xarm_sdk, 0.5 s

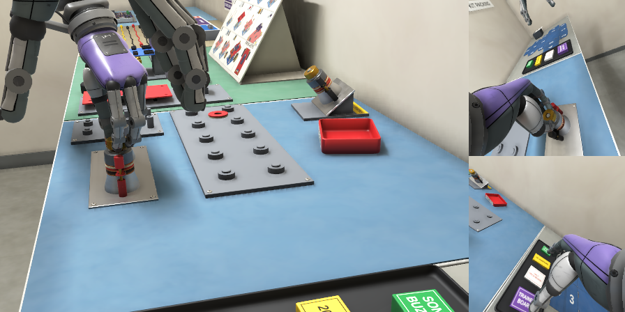R 450 -315 210, 0 0 -100, 100 0 0, 96, tips 15 -12 123, 21 106 124, 4 106 125, -13 107 122. L 456 36 70, 0 1 -100, -44 90 0, 19, tips 14 -30 124, 24 -64 125, 5 -63 124, -10 -42 56. Base. Camera 457 -708 302, 20 92 -34, 97 -22 -4
right.set_servo_cartesian([450.4, -315.4, 209.5, -179.9, 0.0, 90.0])
right.set_gripper_position(850)
right.move_thumb(14.9, -12.0, 123.1)
right.move_index(21.1, 105.6, 124.2)
right.move_middle(3.9, 106.3, 125.3)
right.move_ring(-12.5, 106.7, 121.6)
left.set_servo_cartesian([456.1, 35.8, 69.9, 179.7, 0.2, -154.1])
left.set_gripper_position(167)
left.move_thumb(13.9, -29.7, 123.7)
left.move_index(24.0, -64.0, 124.8)
left.move_middle(5.3, -62.9, 124.4)
left.move_ring(-10.1, -42.4, 56.3)
base.move(0.0, 0.0, 0.0)

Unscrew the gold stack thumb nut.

right.set_servo_cartesian([450.1, -315.7, 210.0, -180.0, 0.0, 90.0])
left.set_servo_cartesian([454.6, 34.7, 70.2, 179.5, 0.2, -103.5])
left.set_gripper_position(34)
left.move_thumb(18.0, -53.0, 115.6)
left.move_index(22.2, -53.6, 121.5)
left.move_middle(5.4, -53.4, 120.6)
left.move_ring(-10.0, -43.1, 55.7)
